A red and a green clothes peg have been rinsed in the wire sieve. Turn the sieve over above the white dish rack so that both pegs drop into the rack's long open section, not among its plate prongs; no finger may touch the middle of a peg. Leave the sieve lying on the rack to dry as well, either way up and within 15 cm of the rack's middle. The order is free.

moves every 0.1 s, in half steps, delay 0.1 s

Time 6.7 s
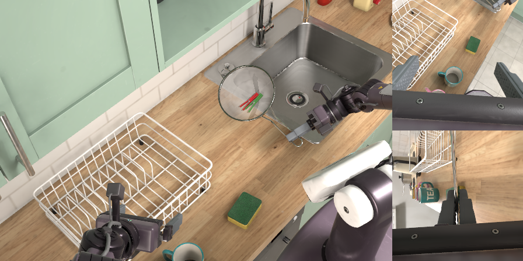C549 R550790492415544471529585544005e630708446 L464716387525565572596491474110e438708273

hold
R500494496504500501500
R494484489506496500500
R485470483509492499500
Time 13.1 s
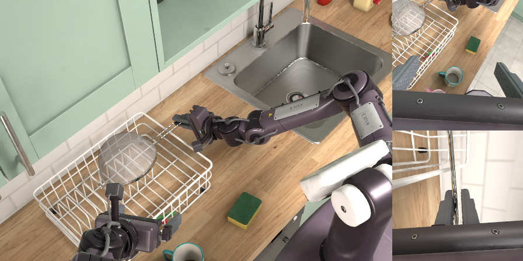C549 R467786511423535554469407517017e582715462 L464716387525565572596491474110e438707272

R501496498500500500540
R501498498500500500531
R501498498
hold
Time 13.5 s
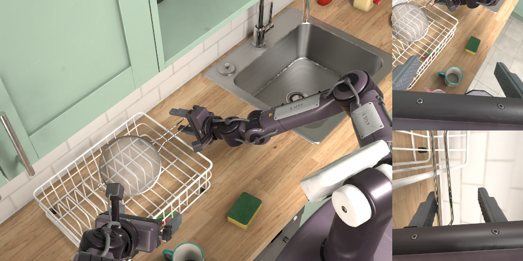C549 R467786510424536554469407518065e582715462 L464716387525565572596491474110e438707272

hold
hold
R508496495
R520490486
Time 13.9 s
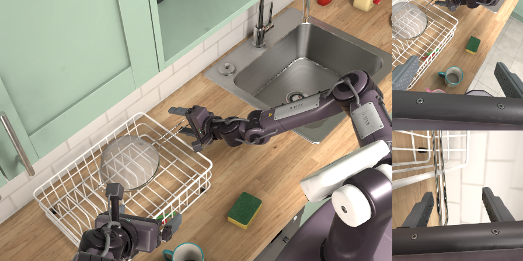C549 R467786510424536554469407518070e582715462 L464716387525565572596491474110e438707272

R535476477e525464503
R550456466e537446504
R553438463e552442499
R547422469e559448493
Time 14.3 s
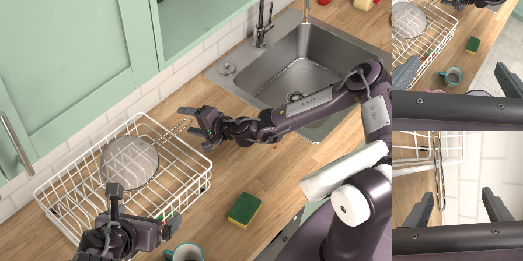C549 R476779505424536554469407518070e588708463 L464716387525565572596491474110e438707272

R533412476e556454490
R521406485
R514414491
R509428493
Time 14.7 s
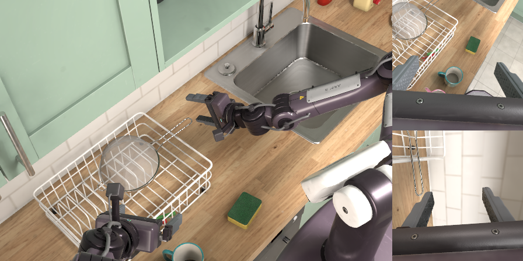C549 R482760500424535554469407518070e602698460 L464716387525565572596491474110e438707272

R506450496
R503478497
hold
hold
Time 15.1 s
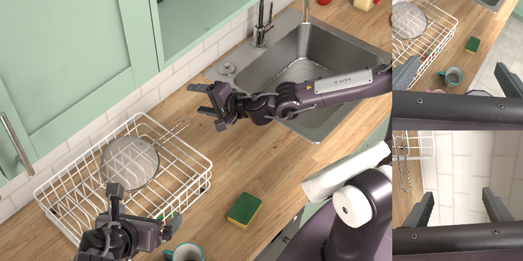C549 R483752499424536554469407518070e608696458 L464716387525565572596491474110e438708272

hold
hold
R503498499
hold
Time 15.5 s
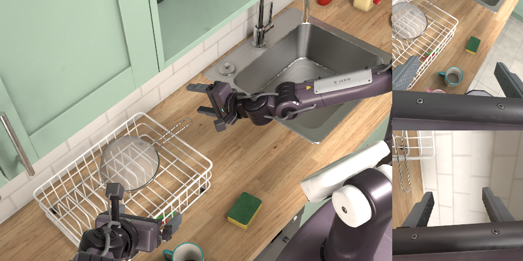C549 R483752499424536554469407518070e608696458 L464716387525565572596491474110e438707272

hold
hold
hold
hold
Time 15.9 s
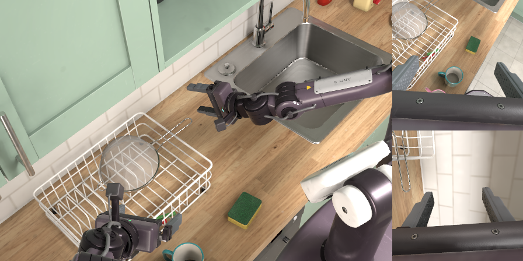C549 R483752500424536554469407518070e608696458 L464716387525565572596491474110e438707272

done
